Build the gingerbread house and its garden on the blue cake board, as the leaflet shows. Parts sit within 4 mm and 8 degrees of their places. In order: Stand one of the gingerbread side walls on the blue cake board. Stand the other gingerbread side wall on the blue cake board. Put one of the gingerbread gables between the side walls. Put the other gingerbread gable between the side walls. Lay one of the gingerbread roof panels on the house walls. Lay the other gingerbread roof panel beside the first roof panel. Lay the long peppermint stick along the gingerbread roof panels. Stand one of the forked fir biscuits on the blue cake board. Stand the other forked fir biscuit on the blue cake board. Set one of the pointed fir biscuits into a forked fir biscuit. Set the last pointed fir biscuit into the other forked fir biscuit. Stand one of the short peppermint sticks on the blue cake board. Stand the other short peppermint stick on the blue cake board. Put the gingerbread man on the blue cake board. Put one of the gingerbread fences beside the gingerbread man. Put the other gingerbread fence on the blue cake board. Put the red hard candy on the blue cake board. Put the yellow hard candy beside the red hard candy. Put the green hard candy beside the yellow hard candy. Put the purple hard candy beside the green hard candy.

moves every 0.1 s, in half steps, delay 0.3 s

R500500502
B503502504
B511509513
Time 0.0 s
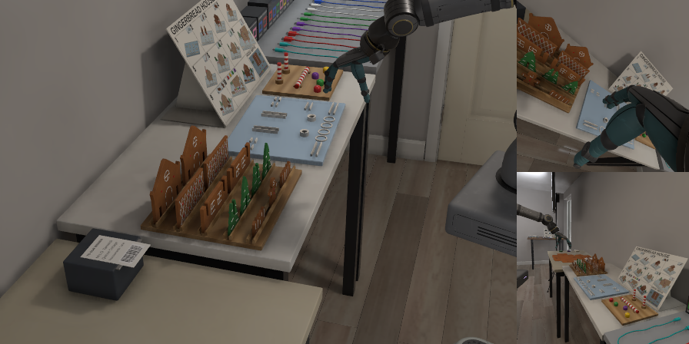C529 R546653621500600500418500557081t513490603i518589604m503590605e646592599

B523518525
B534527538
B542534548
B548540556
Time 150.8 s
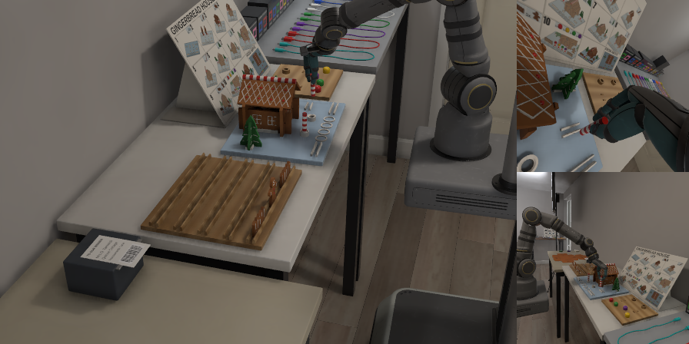C529 R531685714500600500467500594004t512529604i517546606m503546605e606604661

R498520453
R498522475
R499516492498502500500
hold
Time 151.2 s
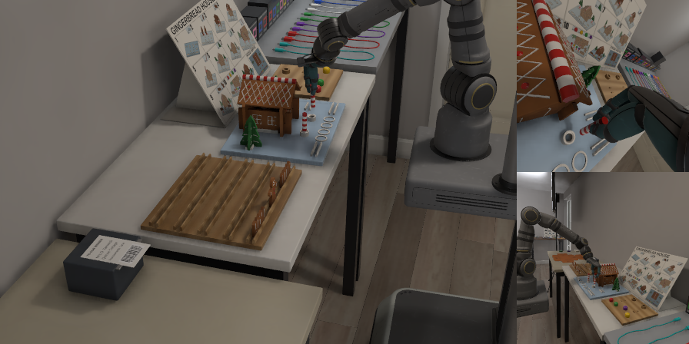C529 R531687700500600501472499596005t513529605i518546606m503546605e609604660

hold
hold
R500502502500500502500
R500504500501500504500
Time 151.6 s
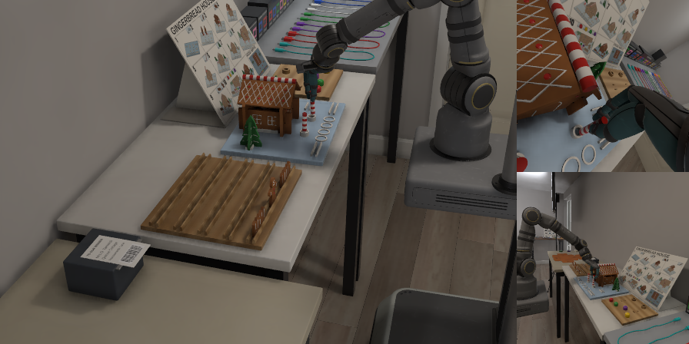C529 R530689698501600500473500596005t513529605i518546606m504547605e607604659

R500508500505500509500
R500510500504500511500
R500514500503500509500
R500516500
R500520500
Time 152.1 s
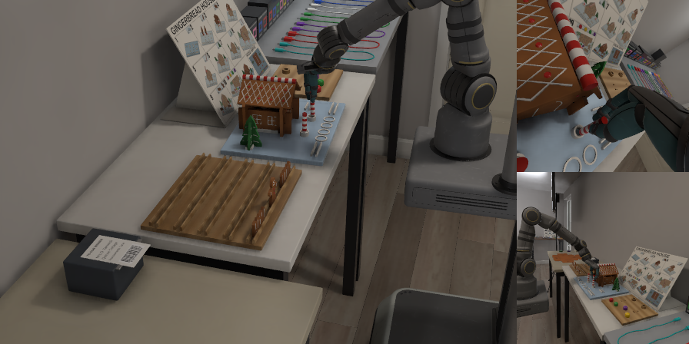C529 R530690698498600501473498596005t513529605i518546606m504547605e607604659

R500520502
R500514502
hold
hold
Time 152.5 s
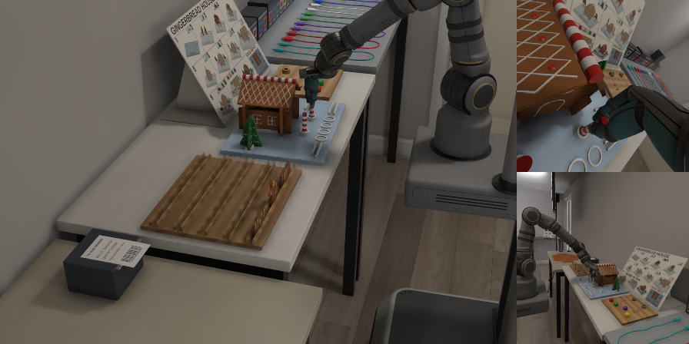C529 R530693697495600502473496596005t513529605i518546606m504547605e607604658

Rt500504499m500499500
Rt500502500i500499500m500499500
Rt500499500i500501500m500501500
Rt500499500i500501500m500502500
Rt500498500i500502500m500503500
Rt500497500i500503500m500503500
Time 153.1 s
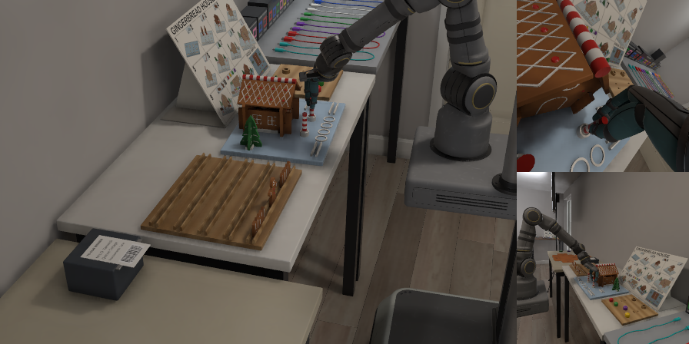C529 R530694697495600502473496596007t513528605i518547606m504547605e606604658

Rt500495500i500507500m500506500
Ri500508500m500506500
Rt500498500i500505500
Ri500502500
Ri500500499
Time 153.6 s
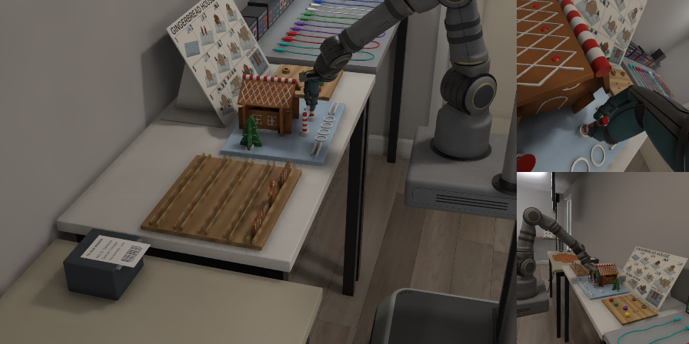C529 R530695697495600502473496596015t513524605i518552606m504552605e606605658

hold
R500498502i500501500m500501500
R500490502t500498500i500503500m500503500
R500476500t500501500i499500500m499500500
R500454498i500499500m500499500
R500438490500496500500
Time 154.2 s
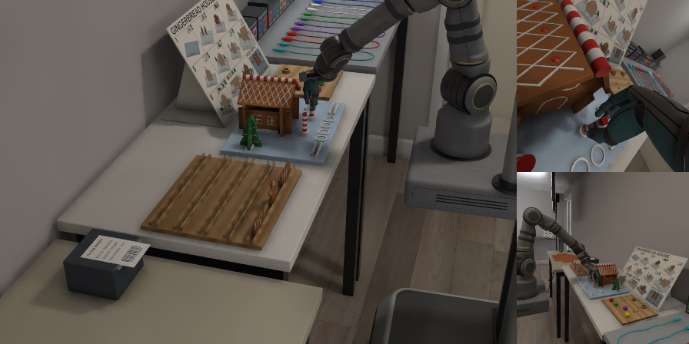C529 R530694697495600502473496596020t513523605i518555606m504556605e606604658

R505436458500488500500
R509444418500478498500
R513462385500470498500
R515478371501466496500
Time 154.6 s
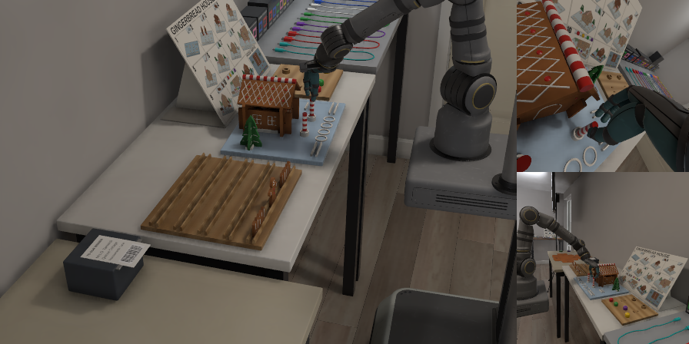C529 R530686696495600502472496596019t513523605i518555606m504555605e610604660

R516490367501464496500
R516496367501464496500
R512500366498462498500
R506502365498462498500
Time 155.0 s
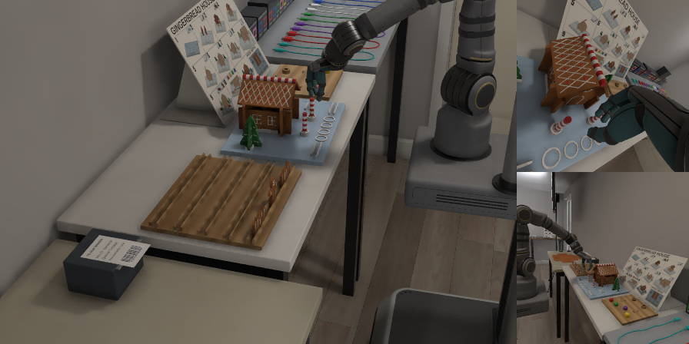C529 R533680677495600502455496589019t513524605i518555606m504555605e620603664

R494502365498462498500
R480502367499462496500
R463504370499462496500
R448504376499462496500
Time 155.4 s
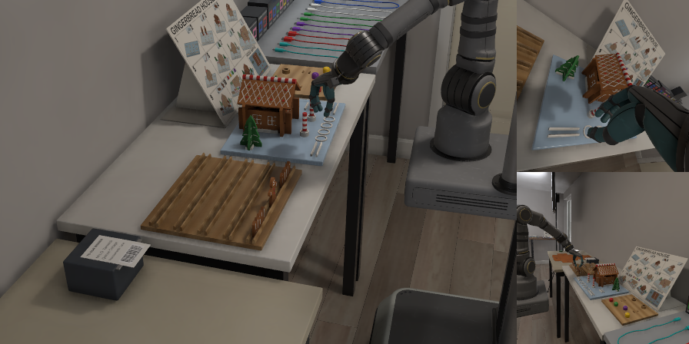C529 R535680653496600502436496577019t513524605i518555606m504555605e622603664

R435502380498462498500
R428502387498462498500
R425504392498464500500e443524430
R425506400498466500500
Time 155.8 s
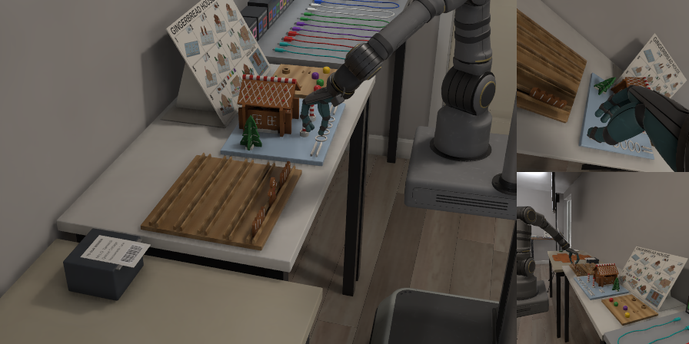C529 R528680630498600501420498560019t513524605i518555606m504555605e614603656

R432506410498470500500
R438506421498472500500
R447510430500476500500
R451516439500478500500
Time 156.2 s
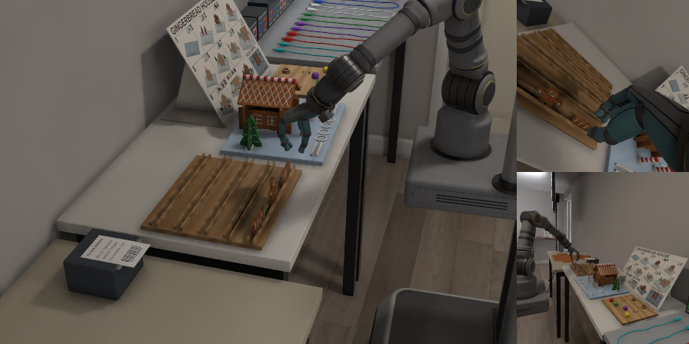C529 R516681611500600501409500542019t513524605i518555606m504555605e604607644

R466520458
R479522478498492500500
R493514495
hold
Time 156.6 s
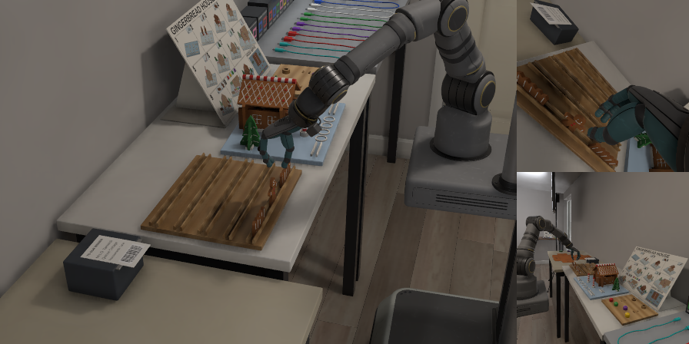C529 R507684598501600501404500528019t513524605i518555606m504555605e595613636

hold
R500500502
hold
hold
R500504502
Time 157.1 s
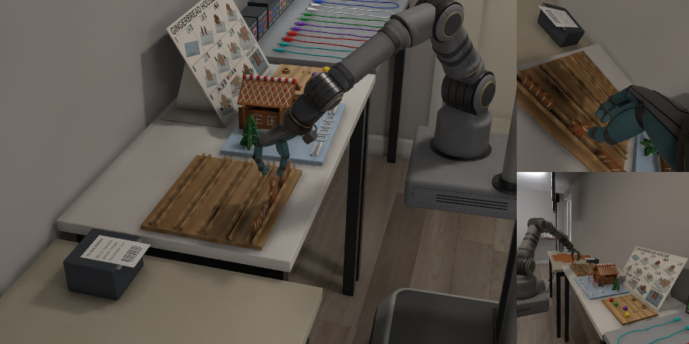C529 R505686596501600500403501526019t513524605i518555606m504555605e593615634

R500512502500498502500
R500528502
R500538502t500502500i500499500
R499544504t500506498i500496499m500498499
R499542504t500504500i500497500m500497500
R499532504t500505500i500495500m500495500
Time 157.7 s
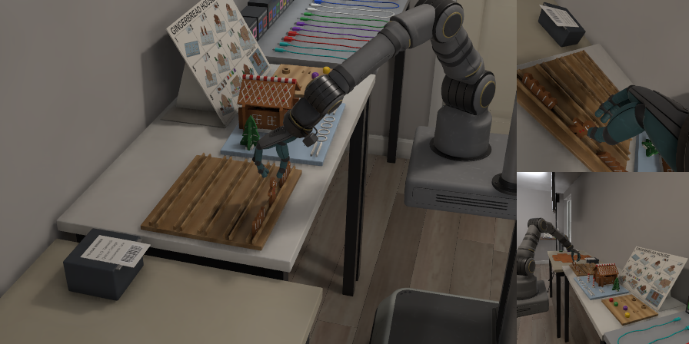C529 R505688596500600500403500525019t513524605i518555606m504555605e593616633

R500524502i500496500m500496500
Rt500505500i500494500m500495500
Rt500505500i500495500m500495500
Rt499505500i500495500m500495500
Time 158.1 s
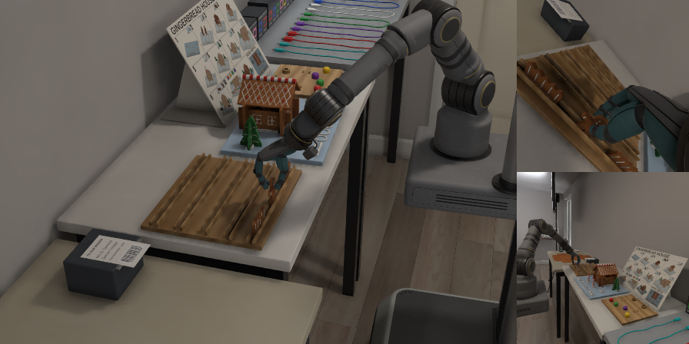C529 R505696596500600500403500525011t513528605i518551605m504552605e591617632

Rt500500499i500500499m500495500
Rt500505498i499496498m500499499
R500498502t501510497i499494498
R500490502
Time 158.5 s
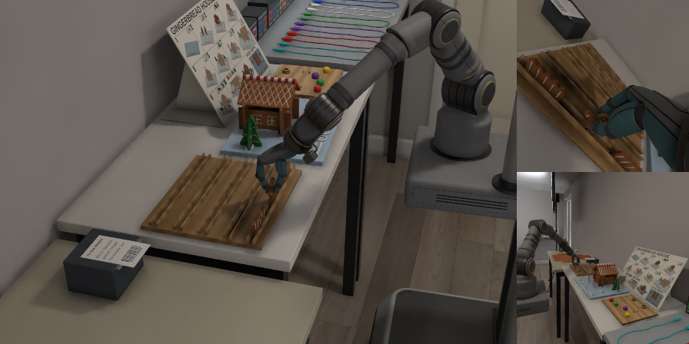C529 R505697596500600500403500525003t513531605i518547606m504547606e591618631

R501476504m500498499
R504458511t501507498
R513444522
R528440551
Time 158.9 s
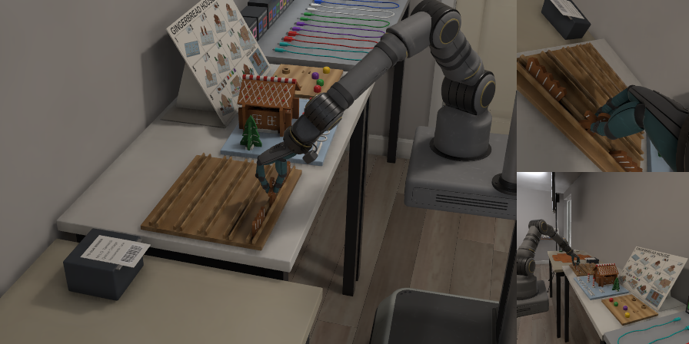C529 R505697596500600500403500525002t513532605i518547606m504548606e591618631

R545444581
R558456605
R564464616500498500500
R567472621
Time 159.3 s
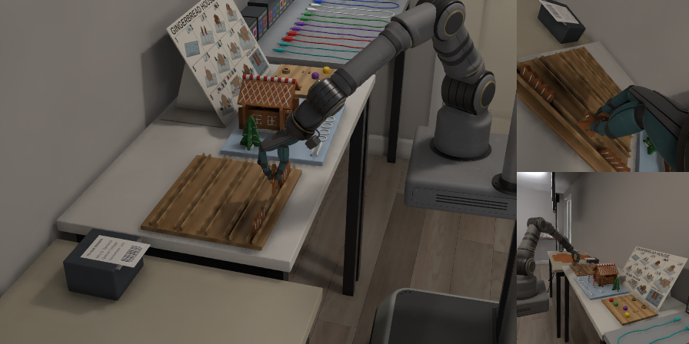C529 R507689599500600500403500525002t513532605i518546606m504547605e595614635

R567476623
R567480623
R565482624500498498500
R558482627
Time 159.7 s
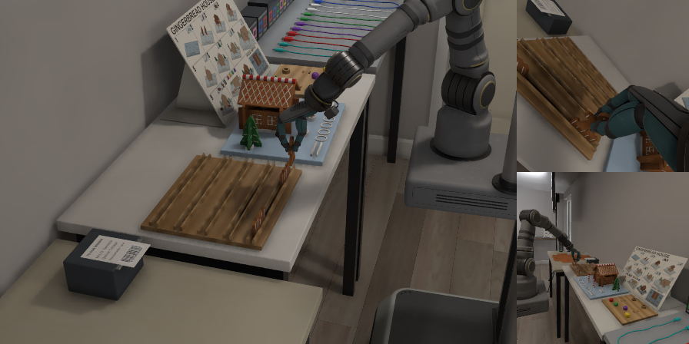C529 R517682618499600500403499524002t513532605i518546606m504547605e607605650

R549482630
R537482632502498498500
R526484636e560518557
R512484638e542518550
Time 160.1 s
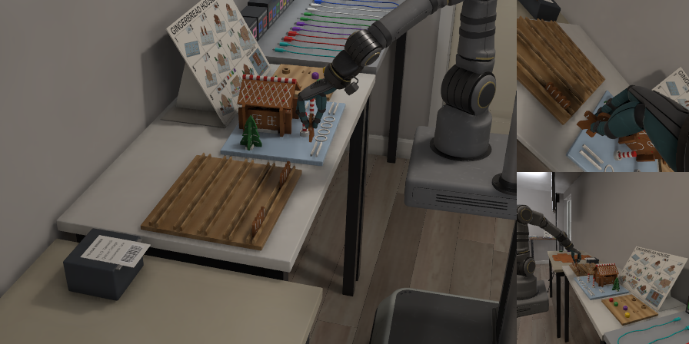C529 R529678639499600499403499523002t513532605i518546606m504547605e623603664

R501484638
R491484638500498500500
R487488638
R484494635
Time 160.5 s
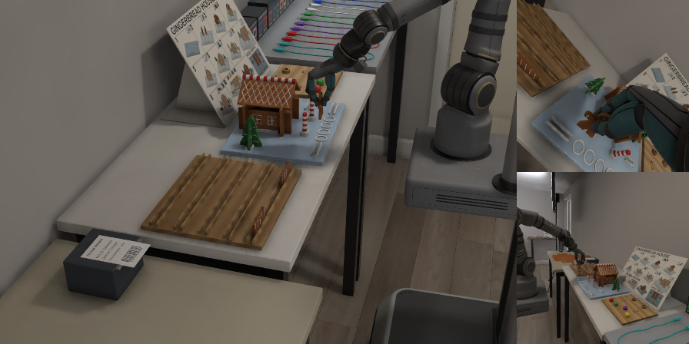C529 R534675663499600500403500522002t513532605i518546606m504547605e634605675

R483502627e480506533
R486508611
R488514595502498500500
R491522582
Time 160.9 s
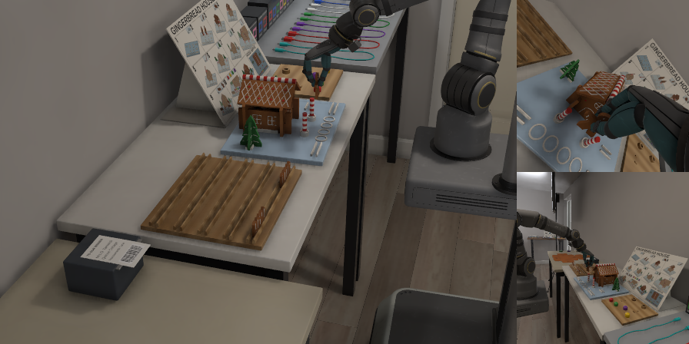C529 R533673686499600499402500521002t513532605i518546606m504547605e635607680

R490530571
R491542563
R493552556
R495562544
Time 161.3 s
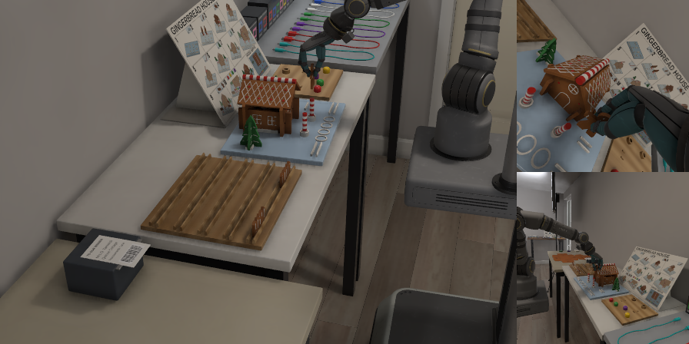C529 R531675704499600500402499520002t513532605i518546606m504547605e631609687

R495566530
R497558516
R499542506
R500522502
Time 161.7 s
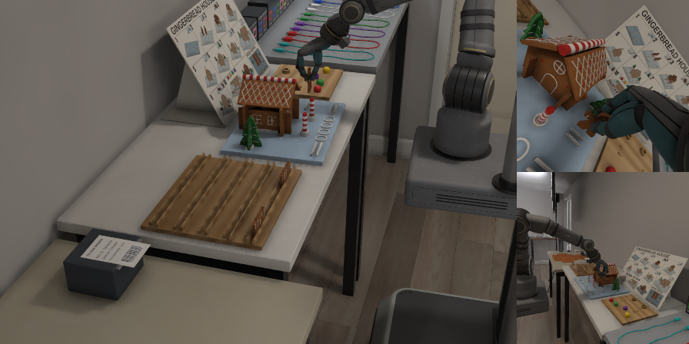C529 R530684715499600500402499520002t513532605i518546606m504547605e627611692

R500510500
hold
hold
hold
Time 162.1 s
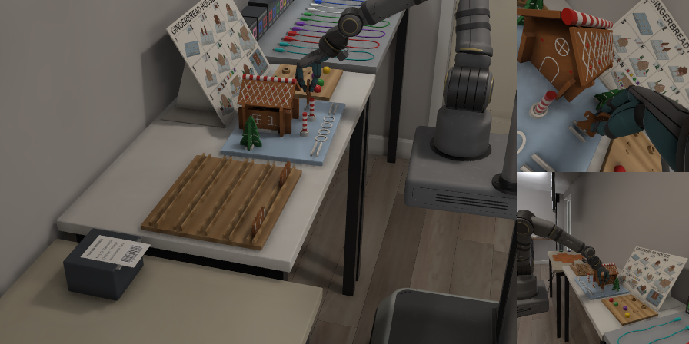C529 R529692717499600500402499520002t513532605i518546606m504547605e624613695

R500500500498500500500
R500502500498502502500
R500506500495506503500
R502508500493508505500t500508497
R502512500
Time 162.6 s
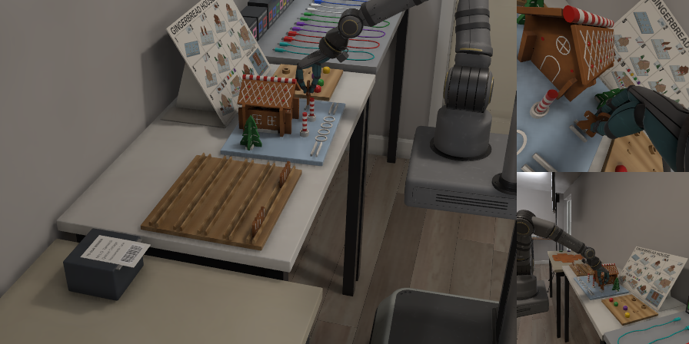C529 R529693716499600500402499520002t513532605i518546606m504547605e624613695

R500514502
R498516500
R498516500
hold
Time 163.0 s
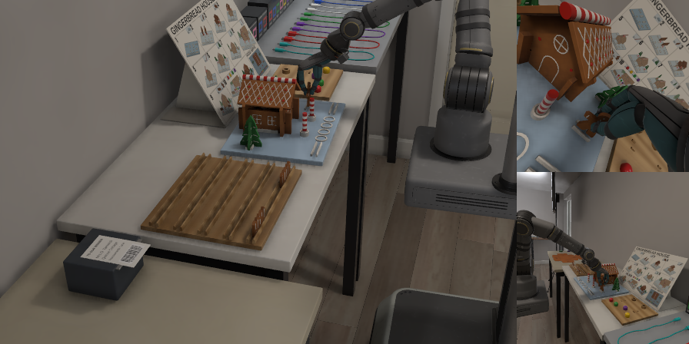C529 R530694716497600497403498524002t512532605i518546606m504547605e625613695

hold
hold
Rt501506498i500496498m500498499
Rt500502500i500499500m500499500
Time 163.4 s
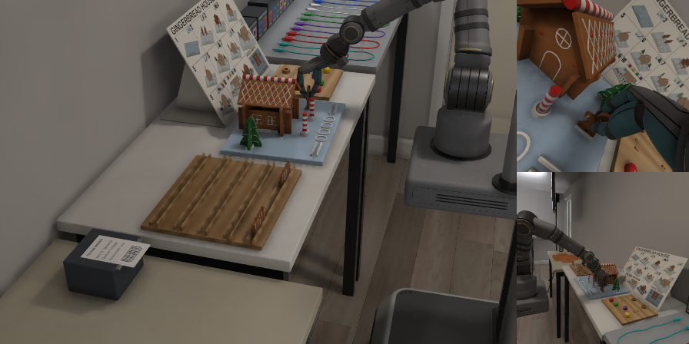C529 R529697716497600496403498524002t512532605i518546606m504547605e623613696

Rt500499500i500501500m500501500
Rt500499500i500501500m500502500
Rt500498500i500502500m500502500
Rt500498500i500503500m500503500
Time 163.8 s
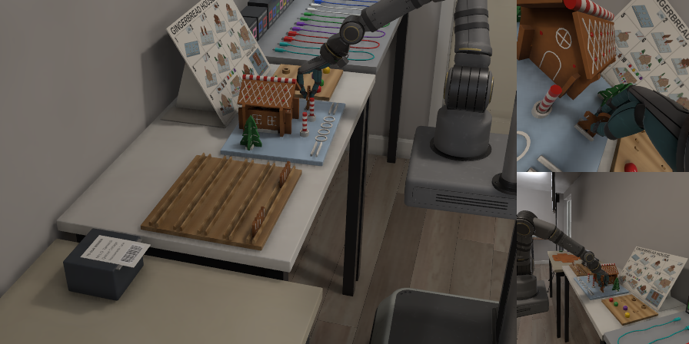C529 R529697716497600496403498524003t512531605i518547606m504548606e623613696

Rt500496500i500506500m500504500
Ri500504500m500503500
hold
hold
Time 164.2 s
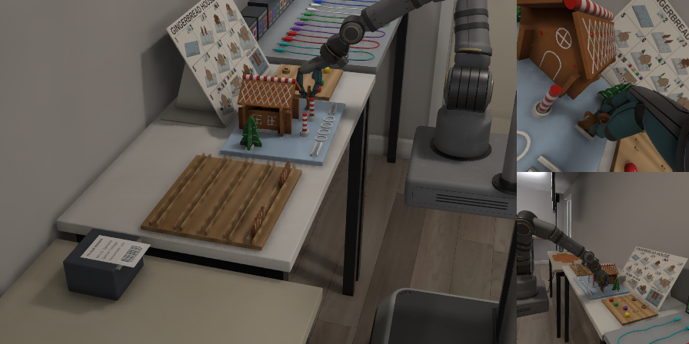C529 R529697716497600496403498524008t512529605i518549606m503550606e623613696

hold
R500490500t500497499i500503499m500503499
R500480500
R500460500m500502500
R500442500i500501500
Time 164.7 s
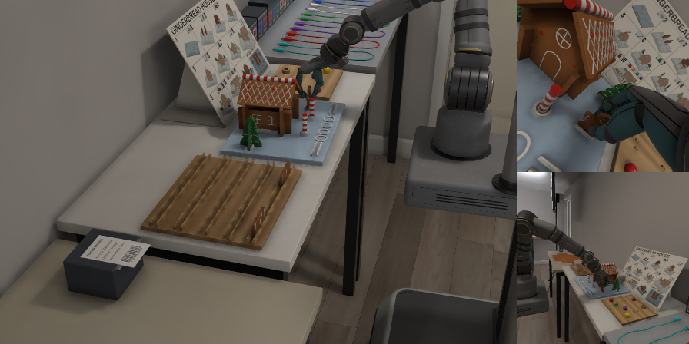C529 R529697716497600496403498524014t512526605i518553606m503553606e623613696

R501424492
R503418480
R509426447e534482457
R516442414e535478445
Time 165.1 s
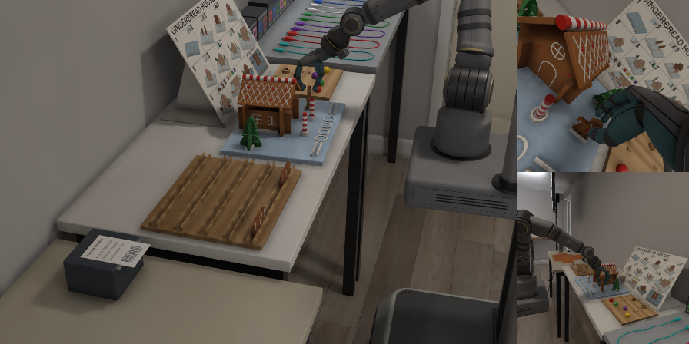C529 R530689716497600497403498524019t512524604i518555605m503555605e626612695

R523466386500500498500e538480439
R525486376e536484443
R525502374502500498500e532490453
R525510372e527494460
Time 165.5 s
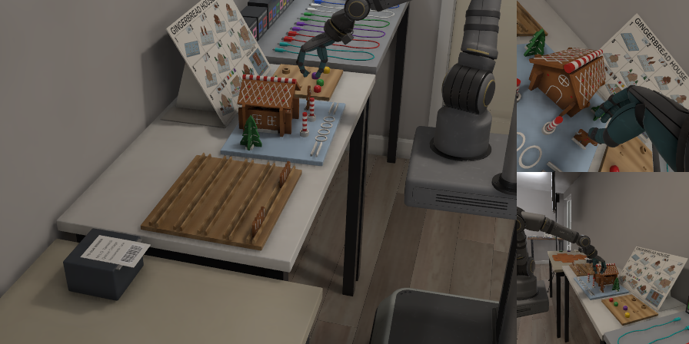C529 R532677706497600497403498524019t512524604i518555605m503555605e631610688

R521516372500500498500e518494464
R515518373e506494466
R501520372500500498500e484488465
R488520374
